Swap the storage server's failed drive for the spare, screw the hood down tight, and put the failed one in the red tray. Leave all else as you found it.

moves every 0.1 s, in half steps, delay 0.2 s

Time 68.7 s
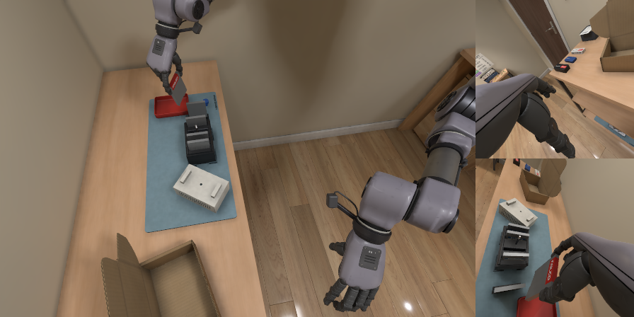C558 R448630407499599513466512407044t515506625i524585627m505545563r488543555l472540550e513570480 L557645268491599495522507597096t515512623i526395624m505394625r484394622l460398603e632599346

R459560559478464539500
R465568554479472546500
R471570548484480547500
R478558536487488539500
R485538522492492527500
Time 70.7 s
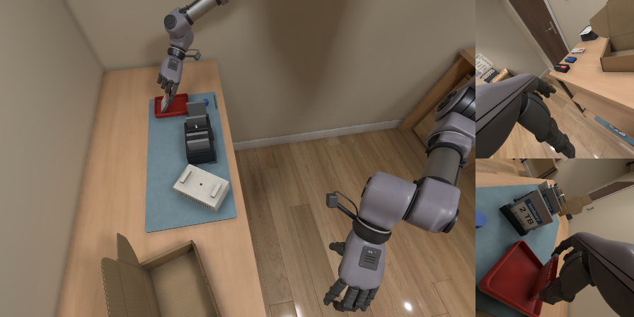C558 R433664427452586481514486402044t516507625i524586626m505545563r488543555l472540550e513576472 L557645268491599495522507597096t515512623i526395624m505394625r484394622l460398603e632599346

R517524504
R515526505t503517499i499485499
R514528501
R513528502
R510526502
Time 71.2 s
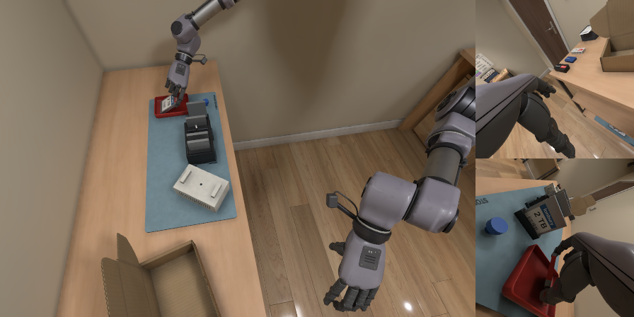C558 R438671429452586481514486402044t514506625i524585626m505545563r488543555l472540550e515578471 L557645268491599495522507597096t515512623i526395624m505394625r484394622l460398603e632599346

hold
R501506499
hold
hold
Rt502512500i499488499
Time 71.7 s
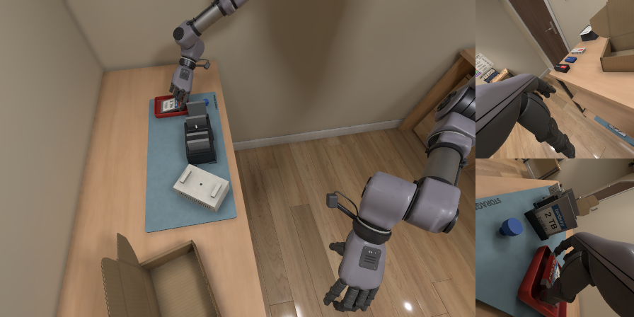C558 R441676429452586481514486402044t515506625i524586626m505545563r488543555l472540550e515580467 L557645268491599495522507597096t515512623i526395624m505394625r484394622l460398603e632599346

Rt501504500i500496500
Rt500499500i500501500
hold
Ri500501500
Rt500499500i500501500
Ri500503500
Rt500499500
R500496503i500503500m500500501r500499501l500500501
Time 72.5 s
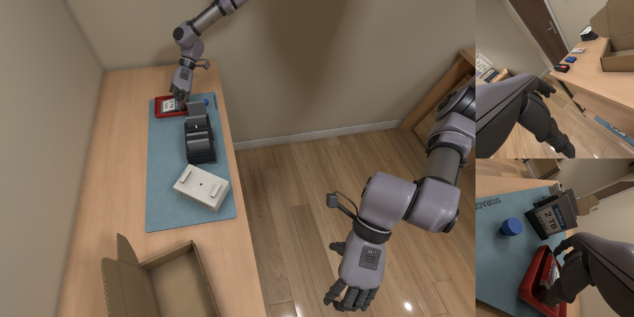C558 R441676429452586481514486402047t515504625i524587626m505545563r488543555l472540550e515580467 L557645268491599495522507597096t515512623i526395624m505394625r484394622l460398603e632599346

R503474503
R508450503501502499500i500503500
R516430499506508486500i500501500m500499504r500499503l500499503
R519426491510516469500t500499500m500500506r500499505l500499504
R515438481512524459500m500500506r500499505l500499504
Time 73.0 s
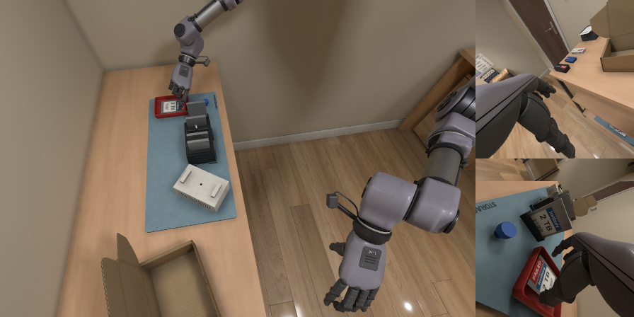C558 R441671429452586482513487402049t515503625i524590626m505545563r488542556l472540551e517578475 L557645268491599495522507597096t515512623i526395624m505394625r484394622l460398603e632599346

R511456479515532454500t500499500m500500506r500499506l500499504
R511470479515540454500i500501500m500499505r500499505l500499504
R512470478516550458500t500499500r500499504
R518474475516560467500l500499502
R525480471515570478500m500500501
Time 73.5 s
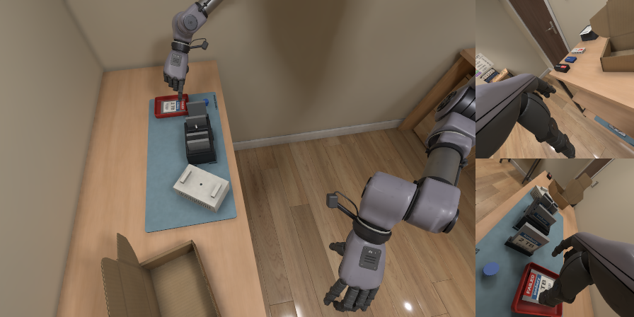C558 R446657426482598500488498401050t515502625i524591626m505544572r489541564l473538557e518571484 L557645268491599495522507597096t515512623i526395624m505394625r484394622l460398603e632599346

R528484472513576488500
R531486472507578496500
R530488473503580503500
R531492475495578513500
R532496476488576519500
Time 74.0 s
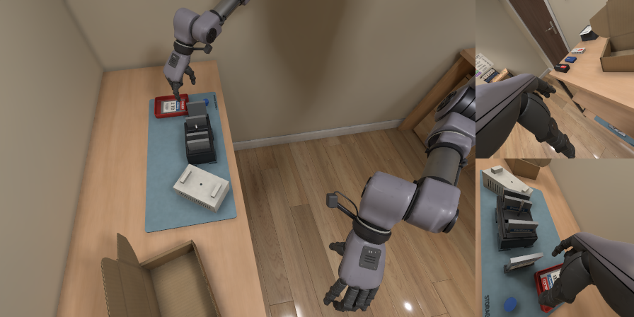C558 R453652420506599514435514426050t514502625i525591626m505543574r489540566l473537559e525578483 L557645268491599495522507597096t515512623i526395624m505394625r484394622l460398603e632599346

R532500479483570526500
R529502482483562526500
R525504486486546521500
R513504491491530514500
R504502496
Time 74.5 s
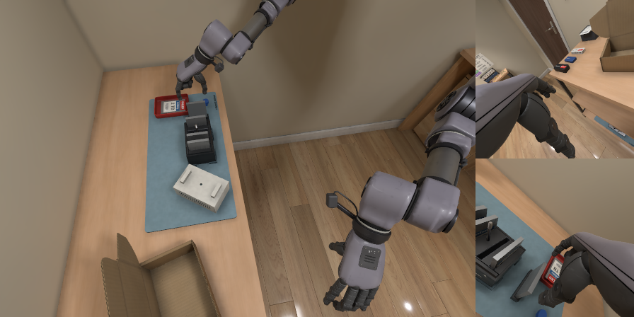C558 R461651414495600502402496479050t514502625i525591626m505543574r489540566l473537559e544592476 L557645268491599495522507597096t515512623i526395624m505394625r484394622l460398603e632599346

R501502499
hold
R501502501500500500500
R500500500
R500500500
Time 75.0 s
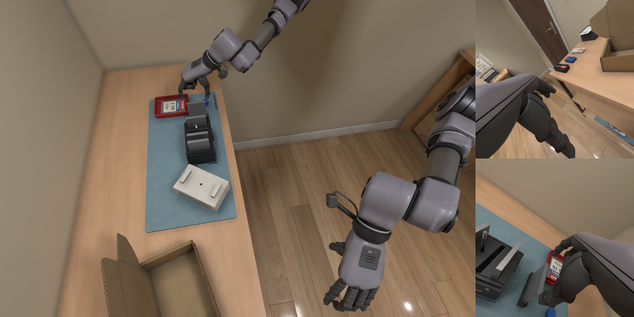C558 R462651412489599499401489493050t514502625i525591626m505543574r489540566l473537559e549595473 L557645268491599495522507597096t515512623i526395624m505394625r484394622l460398603e632599346

R500506500t500495500i500504500
R500518500t501494500i501505500
R500530500
R500536500
R500536500
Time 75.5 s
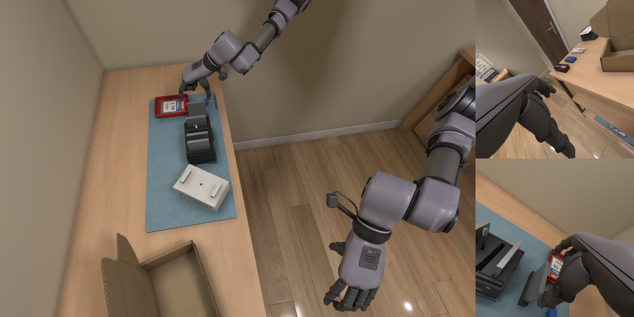C558 R462653412489599499401489493057t515497625i525596626m505543574r489540566l473537559e550596472 L557645268491599495522507597096t515512623i526395624m505394625r484394622l460398603e632599346

R501534499
R501526499
R500514500
hold
hold
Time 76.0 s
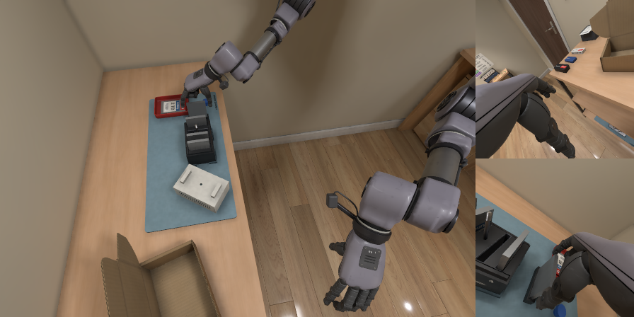C558 R462661412489599499401489493059t515496625i525597626m505543574r489540566l473537559e551598468 L557645268491599495522507597096t515512623i526395624m505394625r484394622l460398603e632599346

hold
Rt500502500i500499500
Rt500504500i500497500
hold
Rt500504500i500497500
Rt500504500i500497500
hold
Rt500503500i500497500
Rt500503500i500497500
Rt500503500
Rt500503500i500497500
Rt500503500i500497500
hold
Rt500507500i500493500m500500499
Rt501518499i499482499m500500497r500500497l500500498
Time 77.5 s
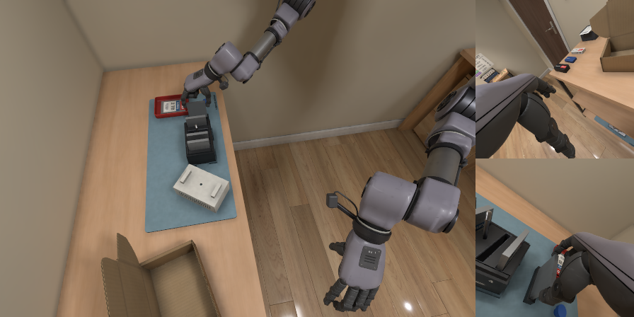C558 R462661412489599499401489493045t516505625i524588626m505543574r489540566l473537559e551598468 L557645268491599495522507597096t515512623i526395624m505394625r484394622l460398603e632599346

Rt501529496i498472496
Rm500500497r500500497l500500497
R500492500t503530495i498471495m500500497r500500497
R500472500m500500497l500500498
R499444501t504530496m500500497r500500497l500500498
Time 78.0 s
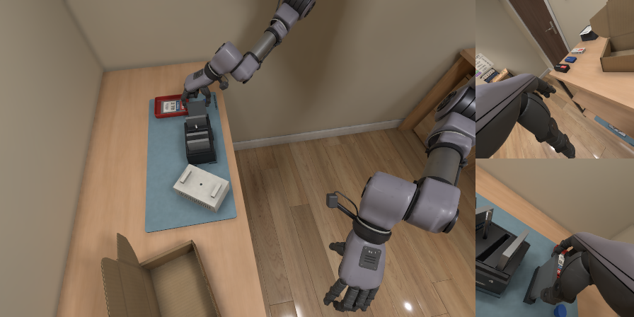C558 R462661412489599499401489493042t514508624i524586626m505544571r489540563l473537557e551598468 L557645268491599495522507597096t515512623i526395624m505394625r484394622l460398603e632599346

R499414501m500500497r500501497l500500498
R499396499
R500382494m500500497r500501497l500501498
R502388479
R504414448502500496500
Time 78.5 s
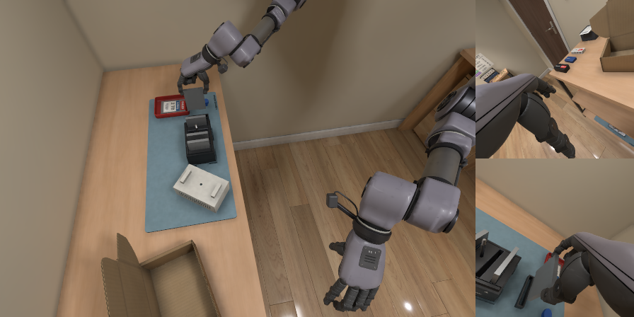C558 R462643412489599499401489493042t513508624i524586626m505544566r488541558l473537554e548594475 L557645268491599495522507597096t515512623i526395624m505394625r484394622l460398603e632599346

R507450418500500494500t506530495m500501498r500501499l500501498
R509476403502500493500
R510498407502500493500
R507514413
R506530430500500497500
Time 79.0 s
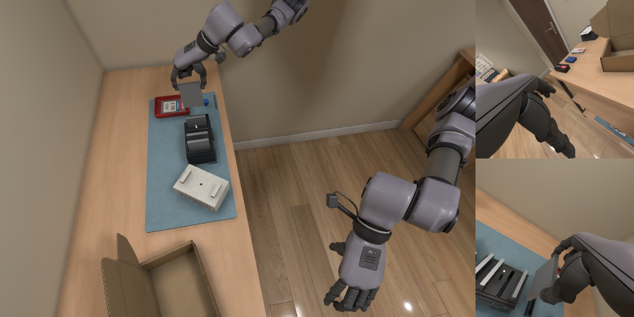C558 R464627396493600500401493493042t515508624i524586626m505545563r488542556l472539551e544598461 L557645268491599494522507597096t515512623i526395624m505394625r484394622l460398603e632599346

R505544461
R502552487501500499500
R500554500
R500542500
R500522500
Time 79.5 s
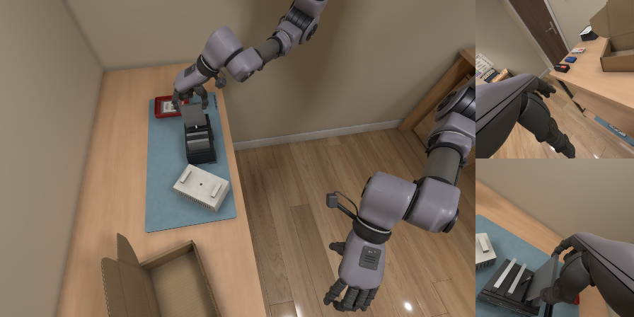C558 R465637384495600501400495493042t515508624i524586626m505545563r488542556l472539551e550603441 L557645268491599495522507597096t515512623i526395624m505394625r484394622l460398603e632599346

hold
hold
hold
R500500500
R499504501501500499500
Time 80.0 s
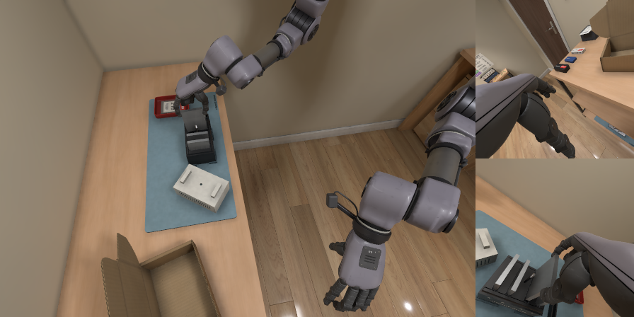C558 R465641384495600501400495492042t515508624i524586626m505545563r488542556l472539551e551603441 L557645268491599495522507597096t515512623i526395624m505394625r484394622l460398603e632599346

R500510503503500497500
R499510501
R500510500
R496506498
R494504500
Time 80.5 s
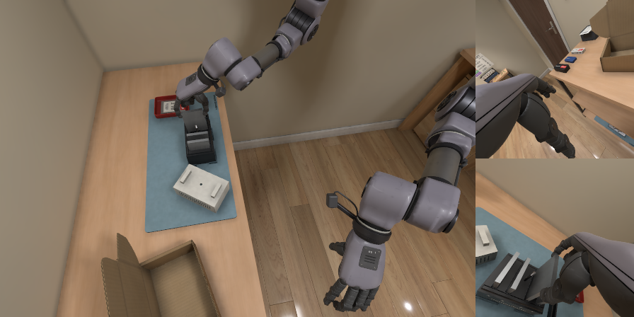C558 R465643384496600502400497492042t515508624i524586626m505545563r488542556l472539551e551603441 L557645268491599495522507597096t515512623i526395624m505394625r484394622l460398603e632599346

R497502500500502503500
R503502500500502506500
R506504500498500507500
R504506502498498507500
R506508500498500507500
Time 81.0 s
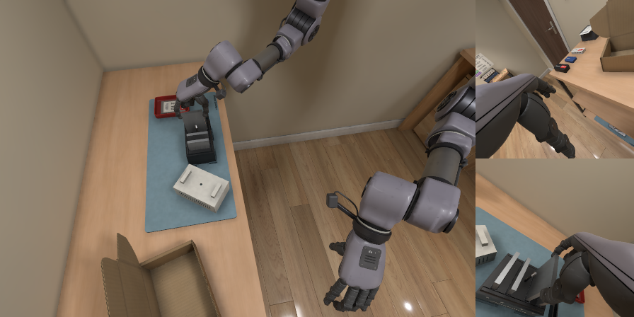C558 R465644384494600502400494493043t515507624i524586626m505545563r488542556l472539551e551603441 L557645268491599495522507597096t515512623i526395624m505394625r484394622l460398603e632599346

R506510500498500507500
R506510500
R504510502500500503500
R500510500
R500512500
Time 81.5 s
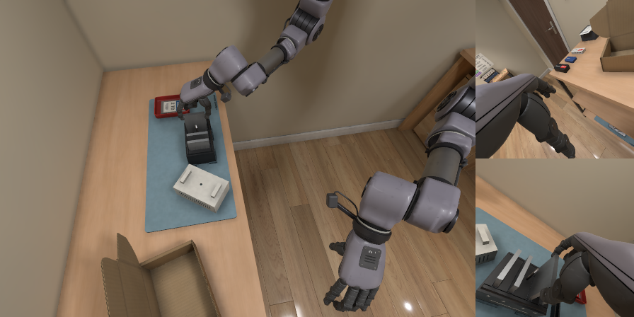C558 R466647384490599501401490493042t515508624i524586626m505545563r488542556l472539551e555604442 L557645268491599495522507597096t515512623i526395624m505394625r484394622l460398603e632599346

R500512500
R500512500
R500510500
R500510500
R500512500
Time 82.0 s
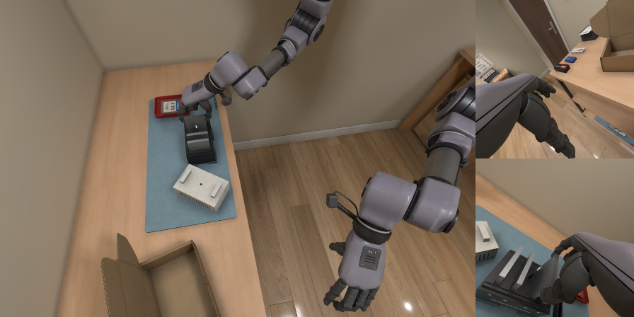C558 R466650384489599501401489493042t515508624i524586626m505545563r488542556l472539551e556604442 L557645268491599495522507597096t515512623i526395624m505394625r484394622l460398603e632599346

R500512500
R500510500
R500510500
R500512500
R500512500
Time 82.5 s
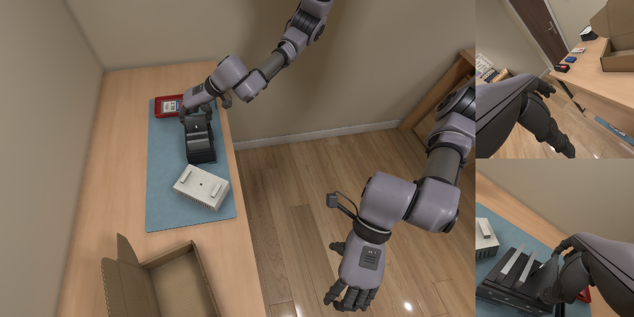C558 R466653384489599501401489493042t515508624i524586626m505545563r488542556l472539551e556604441 L557645268491599495522507597096t515512623i526395624m505394625r484394622l460398603e632599346

R500512500
R500512500
R500510500
R500510500
R500512500
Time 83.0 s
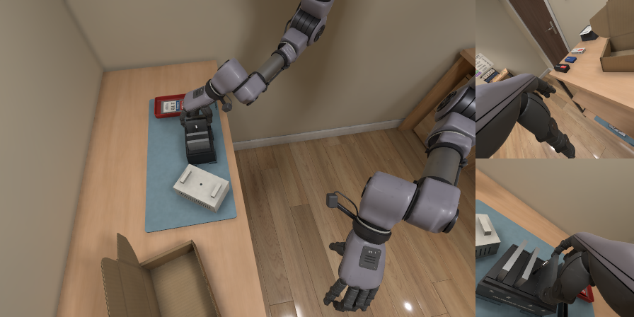C558 R466656384489599501401489493042t515508624i524586626m505545563r488542556l472539551e556604441 L557645268491599495522507597096t515512623i526395624m505394625r484394622l460398603e632599346

R500512500
R500510500
R500510500
R500506500
R500500500
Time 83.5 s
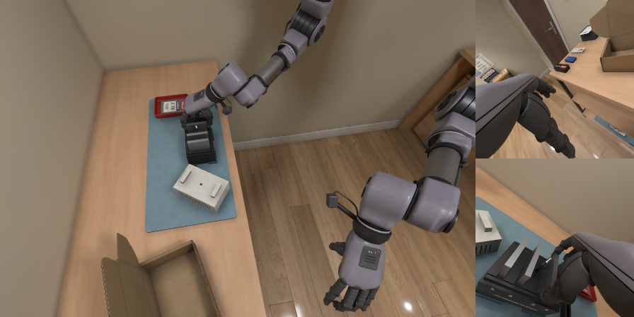C558 R466659384489599501401489493042t515508624i524586626m505545563r488542556l472539551e556604440 L557645268491599495522507597096t515512623i526395624m505394625r484394622l460398603e632599346

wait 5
Rt504529496i497473496r500501500l500501500
Rt502514499i499487499
Rt500499500i500500501r500499500l500499500
Ri500501500r500499500l500499500
Rt500499500
Ri500500499
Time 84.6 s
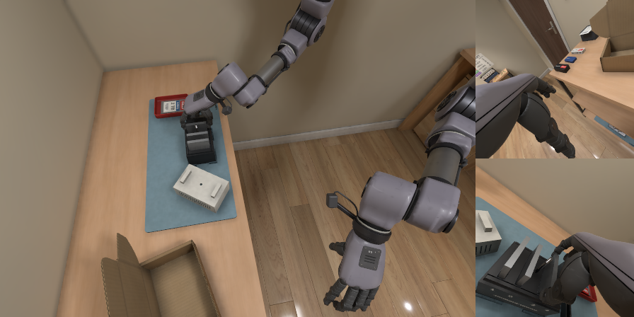C558 R466659384489599501401489493045t515506624i524587626m505545563r488542556l472539551e556604440 L557645268491599495522507597096t515512623i526395624m505394625r484394622l460398603e632599346

Rt500499500i500501500
Rt500495500i500505500m500500501r500500501l500500501
Rt501491500i501508500m500499505r500499505l500499504
Rt500494500i500505500m500498507l500499505
Ri500501500m500499508r500499505l500499505
Rm500500506r500499505l500500505
Rt500501500m500501504r500499505
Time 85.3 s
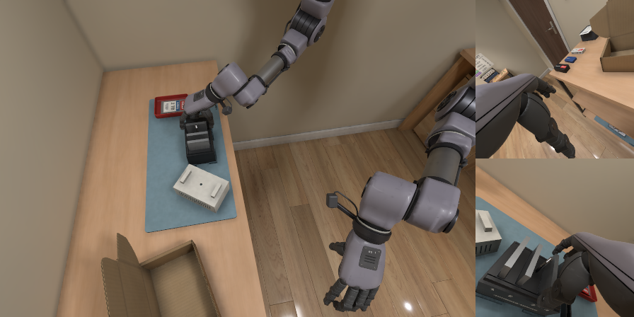C558 R466659384489599501401489493056t515498624i525595626m505543569r488541560l473538555e556604440 L557645268491599495522507597096t515512623i526395624m505394625r484394622l460398603e632599346

R500482500l500500502
R500456500
R500430500m500500501
R502416496500496500500
R504424469499480501500
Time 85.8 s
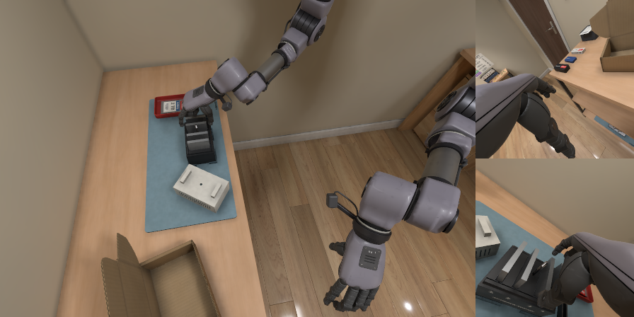C558 R466653384489599501401489493055t515499624i525594626m505544574r489540566l473538559e556604441 L557645268491599495522507597096t515512623i526395624m505394625r484394622l460398603e632599346

R510448431494458503500
R517474400490442504500
R521492389488434505500
R521502381487428506500
R518504378487426506500
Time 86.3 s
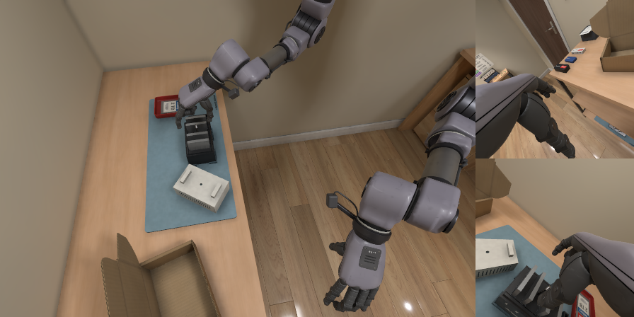C558 R469639369488599493408486464055t515499624i525594626m505544574r489540566l473538559e556604438 L557645268491599494522507597096t515512623i526395624m505394625r484394622l460398603e632599346

R520512382487428506500
R518524386487432506500
R514552406488444505500
R509578435491460502500
R506584468494478500500
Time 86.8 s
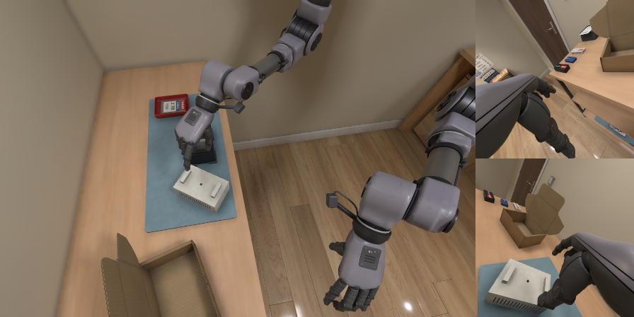C558 R474643339492597476447476419055t515499624i525594626m505544574r489540566l473538559e551602426 L557645268491599494522507597096t515512623i526395624m505394625r484394622l460398603e632599346

R503570489497492500500
R501546499
hold
hold
hold
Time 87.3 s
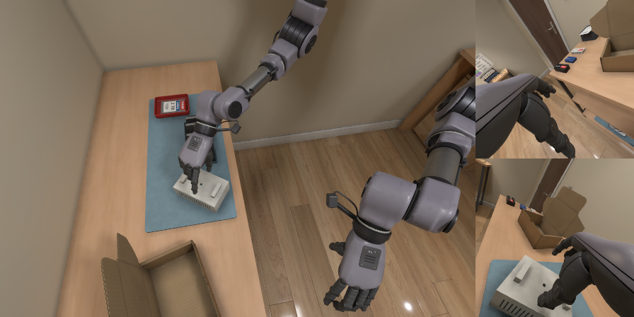C558 R475659332495596472459473413055t515499624i525594626m505544574r489540566l473538559e545600419 L557645268491599495522507597096t515512623i526395624m505394625r484394622l460398603e632599346

R500502500
Rt500498500i500503499m500500501
Rt500489499i501514495m500505514r500500507l500499502
Rt500476494i503527488m500532536r500512531l500500517
Rt500470487i503531483m500565535r496552547l495526542
Rt500474484i503524484m500578518r493580533l486569536
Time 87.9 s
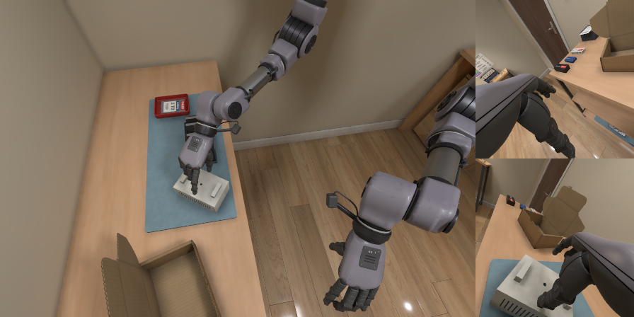C558 R475659332495596472459473413060t515496624i525598624m505544577r489540567l473537559e545600419 L557645268491599495522507597096t515512623i526395624m505394625r484394622l460398603e632599346

Ri502514489r493580507l483583508
Rr496544492l487562485
Rm500514494r498518492
Rm500506499r499506497l498508493
R500514500t500502501i500497503m500499503r500499503l501494507
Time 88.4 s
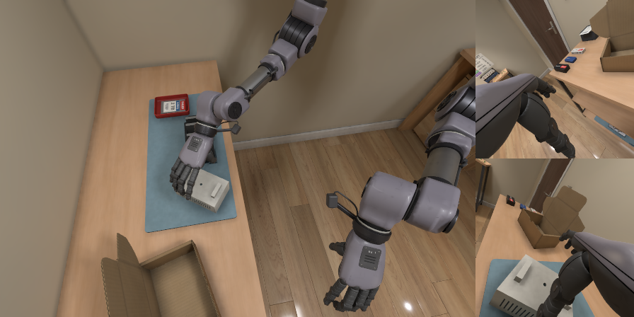C558 R475659332495596472459473413096t515463608i529631605m505625609r482625607l457615592e545600419 L557645268491599495522507597096t515512623i526395624m505394625r484394622l460398603e632599346

R500536500t500506504i499493507m500492508r501493507l502491510
R500552500t500508507i499490509m500489509r501489509l502489510
R500558500t500511509i499489510m500489509r501489508l501496503
R499556501t500511507i499489508m500494504r501494504l501498502
R499552501t500504503i499494504m500495503r500496503
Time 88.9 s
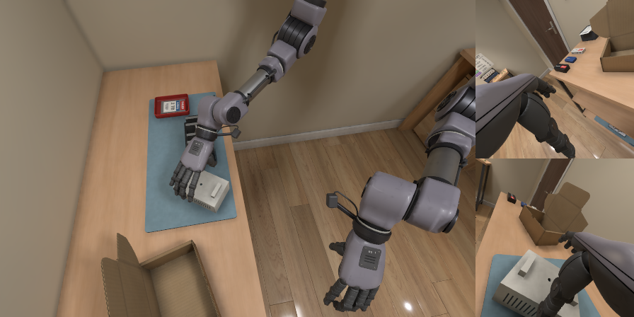C558 R475665332495596472459473413096t515467611i528626611m505625614r482623611l458613595e543599417 L557645268491599495522507597096t515512623i526395624m505394625r484394622l460398603e632599346

R499536501t500501501i500496503
Rt500499500
Rt500501500i500499501m500499501
Rt500499500i500498501
Rt500502501i500496501m500497502r500498501l500502498
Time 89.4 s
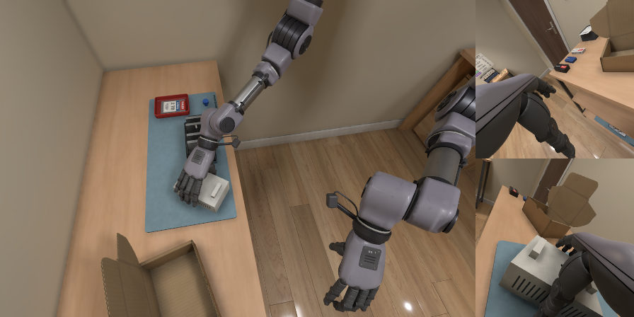C558 R475676332495596472459473413096t515475617i527616619m505616619r483616616l458611597e539596413 L557645268491599494522507597096t515512623i526395624m505394625r484394622l460398603e632599346

Rt500503502i499493503m500494502r501493503
Rt501511505i499493503m500492502r501493503
Rt501509504i499493503m500492502r501493502
Rt502514505i499492502m500492501r501492502l500502498
Rt502515504i499492502m500492501r501492502
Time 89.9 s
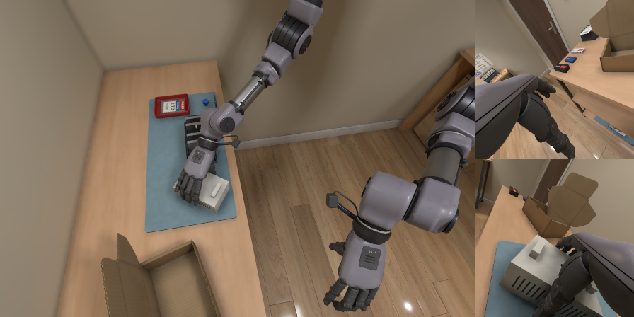C558 R475676332495596472459473413096t515482621i526608622m505609622r484610619l458610598e539596413 L557645268491599495522507597096t515512623i526395624m505394625r484394622l460398603e632599346

Rt502517504i499492502m500492501r501492502
Rt502518504m500493501r501492501l500502498
Rt502519503m500493501r501492501
Rt501519503m500493500r501493501
Ri499494502l500502498
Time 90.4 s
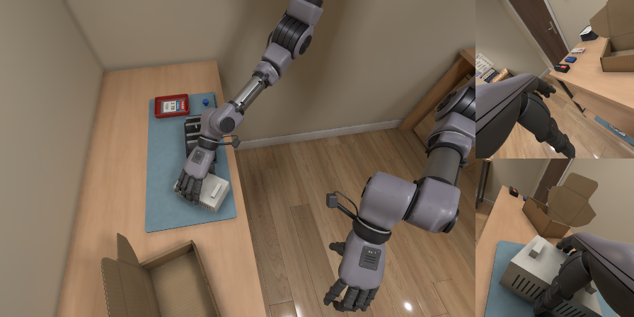C558 R475676332495596472459473413096t518490624i526605623m505602623r484602621l459609598e539596413 L557645268491599495522507597096t515512623i526395624m505394625r484394622l460398603e632599346

Rt499516503
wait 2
R500482500500498500500
R500452500
R499414499500500500500
R500386500
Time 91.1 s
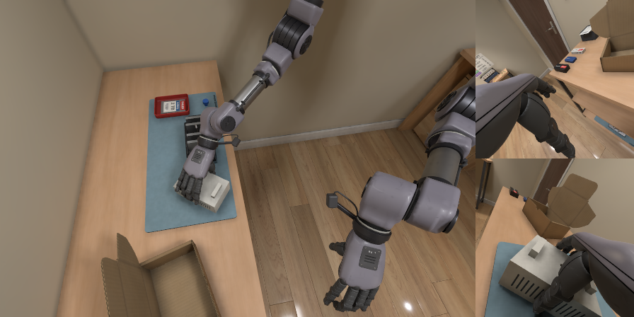C558 R475674332495596472459473413096t518490624i526605623m505601623r484601621l459608599e540597413 L557645268491599495522507597096t515512623i526395624m505394625r484394622l460398603e632599346

R500374506500504500500
R497370514500510500500
R492392542500526500500
R488424582500550500500
R486460613500568500500
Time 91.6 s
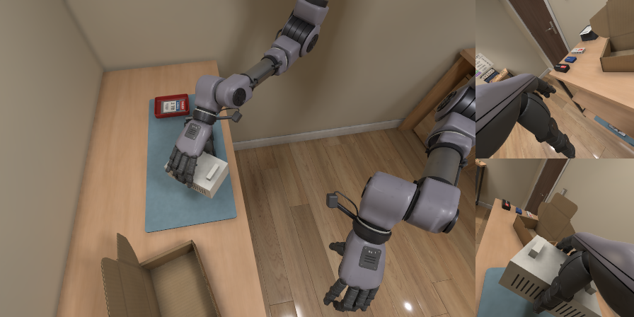C558 R474644334493596473455473415096t518490624i526605623m505601623r484601621l459608599e547601422 L557645268491599495522507597096t515512623i526395624m505394625r484394622l460398603e632599346

R483480624500576500500
R480492626500578500500
R479496625500578500500
R482514605501566501500
R487540569501544501500
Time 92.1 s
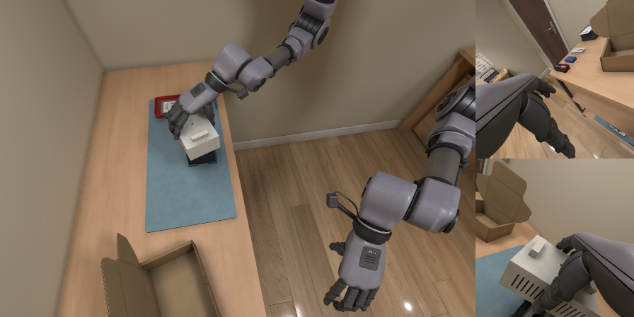C558 R470635364480596481414473457096t518490624i526605623m505601623r484601621l459608599e558604438 L557645268491599495522507597096t515512623i526395624m505394625r484394622l460398603e632599346

R494558535501524501500
R498564515
R500560503
R500552500501500499500
R500534500
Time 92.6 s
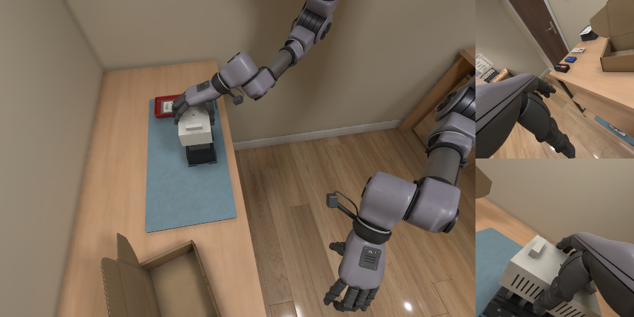C558 R468646377474596488405472483096t518490624i526605623m505601623r484601621l459608599e561604444 L557645268491599495522507597096t515512623i526395624m505394625r484394622l460398603e632599346

R500516500
hold
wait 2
R500502500
R500506500499498501500
R500508500
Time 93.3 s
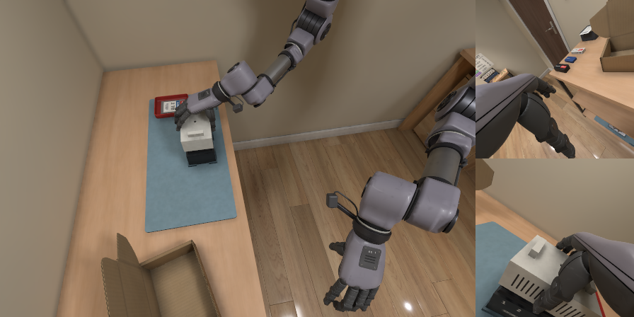C558 R468653377475596489405473483096t518490624i526605623m505601623r484601621l459609599e561604443 L557645268491599495522507597096t515512623i526395624m505394625r484394622l460398603e632599346

R499510501500496500500
R497510500
R497510500
R500510500
R501510501
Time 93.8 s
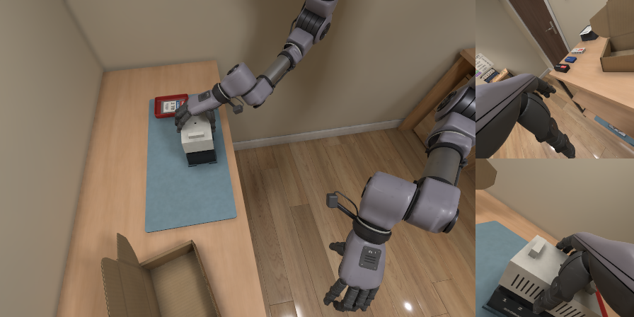C558 R467655377475596488406473481096t518490624i526605623m505601623r484601621l459609599e561604444 L557645268491599495522507597096t515512623i526395624m505394625r484394622l460398603e632599346

R500510500
R500510500
R500510500
R500510500
R500510500
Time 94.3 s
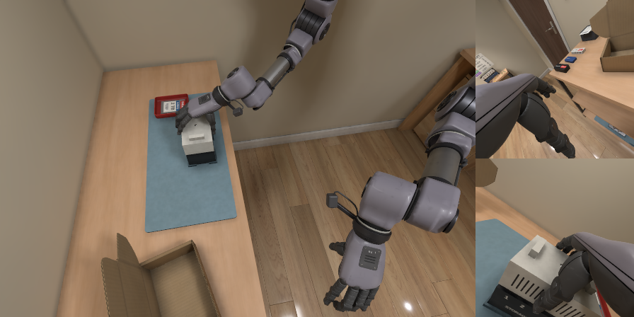C558 R467658377475596488406473481096t518490624i526605623m505601623r484601621l459609599e560604443 L557645268491599495522507597096t515512623i526395624m505394625r484394622l460398603e632599346

R500510500
R500508500
R500500500
hold
hold
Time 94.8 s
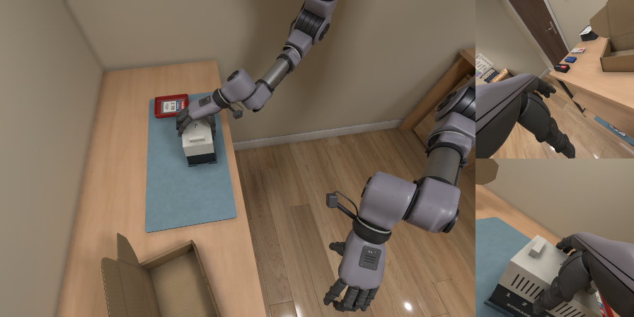C558 R467660377475596488406473481096t518490624i526606623m505601623r484601621l459609598e560604443 L557645268491599495522507597096t515512623i526395624m505394625r484394622l460398603e632599346

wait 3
Rt498504501i500504499m500503500r500503500
Rt496488495i501505498m500508499r499508498
Rt496487495
Rt497487495i500504498m500508499r499508498l500502498
Rt498489495i501507497m500507498r499507497
Ri501505498m500504500r500505499
Ri500502499m500502500r500503499
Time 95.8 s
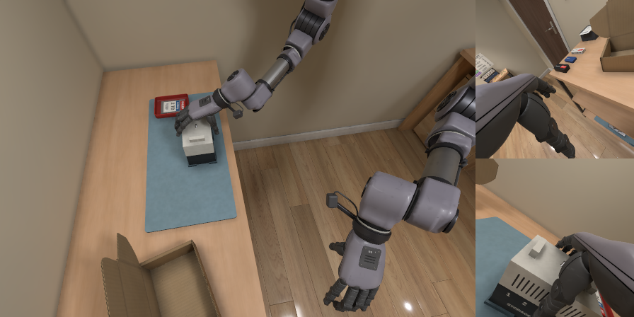C558 R467660377475596488406473481096t515478619i527611621m505611622r483611619l459609598e560604443 L557645268491599495522507597096t515512623i526395624m505394625r484394622l460398603e632599346

Rl500502498
Ri500499501m500501501r500502500
Ri500498501
Ri500499501m500501501l500502498
Ri500501500m500502500r500502500
R500496500i500501500m500503500
R500474500i500502499r500502499l499502498
R500450500i500503499m500502500r500503499
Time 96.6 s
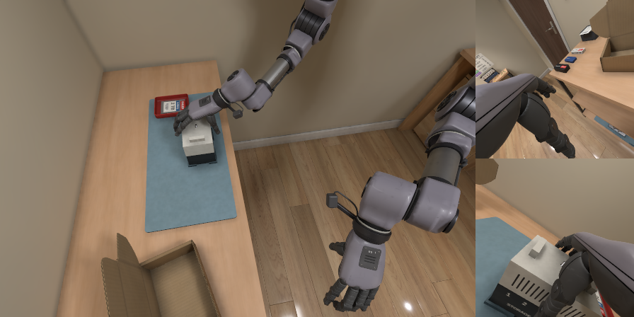C558 R467660377475596488406473481096t514475618i527615620m505616622r483618617l459607600e560604443 L557645268491599495522507597096t515512623i526395624m505394625r484394622l460398603e632599346

R501428507m500503500r500502499
R502424520l499502498
R503436551504502499500i500502499m500503500
R506458581509504495500m500503499
R509480600510504493500l499502498
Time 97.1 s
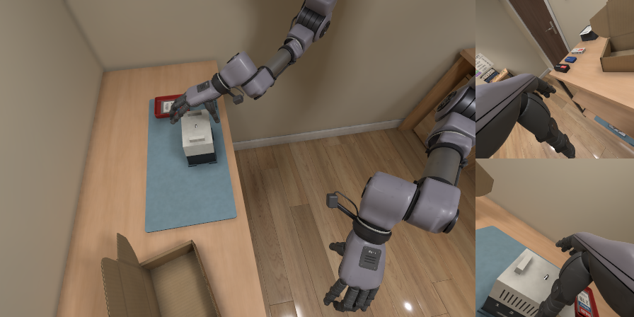C558 R468645380475596487406473481096t514474617i527618619m505620622r483620616l459606600e561604447 L557645268491599495522507597096t515512623i526395624m505394625r484394622l460398603e632599346

R508494598509504495500
R508500577507504496500m500501500
R503500551504502496500l499502498
R502500526
hold
